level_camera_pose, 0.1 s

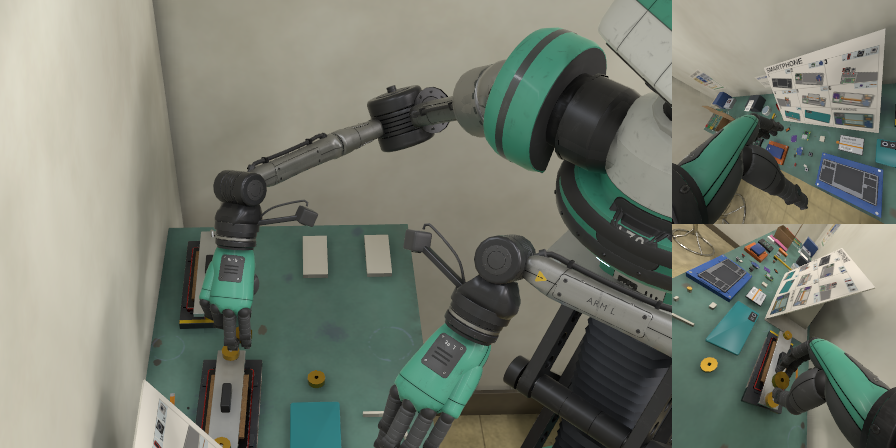R -134 1073 947, -1 100 -1, -12 -1 -99, 20, tips 14 28 124, 24 63 126, 6 63 125, -10 43 56, -22 42 51. L 96 870 632, 0 100 0, 68 0 73, 96, tips 15 12 123, 21 -106 124, 4 -106 125, -13 -107 122, -28 -104 102. Base. Camera 1183, 0 67 74, 100 -1 0
R466768487499600499488499401020t500500500i500500500m500500500r500500500l500500500 L524717408500600500568500573096t500500500i500500500m500500500r500500500l500500500 B500500500

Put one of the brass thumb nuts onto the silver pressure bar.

R459771500499600500503500400005t502513497i499491498m500497499l501500501
